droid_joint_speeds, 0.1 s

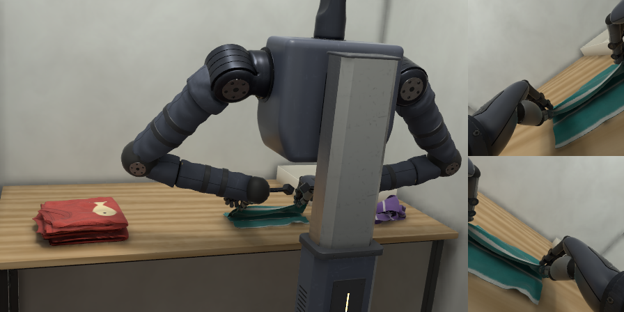R joints 16 48 -88 125 -53 -77 101, 361 -126 61, 53 7 -85, 85 3 53, 0, tips 14 40 126, 21 53 126, 4 52 126, -13 47 121, -28 49 110. L joints 35 34 -110 121 -45 -94 105, 356 67 61, 53 -7 -85, -85 4 -53, 0, tips 16 -39 125, 22 -52 126, 3 -50 125, -13 -48 121, -28 -48 110. Torso joints 760. Base. Camera -1134 630 610, 91 -32 -24, -32 -95 7

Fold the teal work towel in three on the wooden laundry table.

[-0.12, -0.04, -0.07, -0.15, -0.25, -0.04, 0.10, 1.00, 0.000, 0.000, 0.000, 0.000, 0.000, 0.000, 0.000, 0.000, 0.000, 0.000, 0.000, 0.000, 0.000, 0.000, 0.000, -0.15, -0.05, -0.10, -0.14, -0.25, -0.06, 0.10, 1.00, 0.000, 0.000, 0.000, 0.000, 0.000, 0.000, 0.000, 0.000, 0.000, 0.000, 0.000, 0.000, 0.000, 0.000, 0.000, 0.000, 0.000, 0.000, 0.00]
